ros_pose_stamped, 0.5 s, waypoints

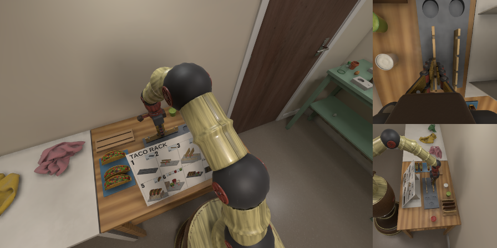R 612 169 71, -5 -7 -100, -99 -15 6, 5. Base. Camera 50 174 888, 58 -15 -80, -26 -97 0
pose: {position: {x: 0.6124, y: 0.1688, z: 0.0709}, orientation: {x: 0.758, y: -0.651, z: 0.001, w: 0.042}}
gripper: {position: 0.0052}
base: {forward: 0.0000, left: 0.0000, turn_left: 0.000}

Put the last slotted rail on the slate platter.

pose: {position: {x: 0.6121, y: 0.1682, z: 0.0702}, orientation: {x: 0.758, y: -0.650, z: 0.002, w: 0.045}}
gripper: {position: 0.0000}
base: {forward: 0.0000, left: -0.0001, turn_left: -0.001}
